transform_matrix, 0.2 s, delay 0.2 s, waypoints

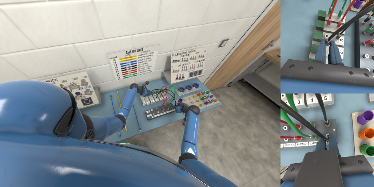R 583 -121 956, 41 41 -81, 71 -71 0, 12. L 642 134 965, 48 -56 -67, -76 -65 1, 12. Base. Head 22 55. Camera 97 28 1733, 53 21 -82, 37 -93 0
right matrix: 0.575 0.706 0.414 0.583 0.575 -0.708 0.409 -0.121 0.582 0.003 -0.813 0.956; gripper: 0.012
left matrix: 0.442 -0.761 0.475 0.642 -0.510 -0.649 -0.564 0.134 0.738 0.007 -0.675 0.965; gripper: 0.012
base: 0.000 0.000 0.000
head: 0.383 0.959

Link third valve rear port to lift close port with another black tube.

right matrix: 0.583 0.702 0.408 0.585 0.575 -0.712 0.403 -0.120 0.574 0.000 -0.819 0.954; gripper: 0.000
left matrix: 0.452 -0.755 0.476 0.648 -0.506 -0.656 -0.560 0.128 0.735 0.013 -0.678 0.949; gripper: 0.000
head: 0.382 0.959
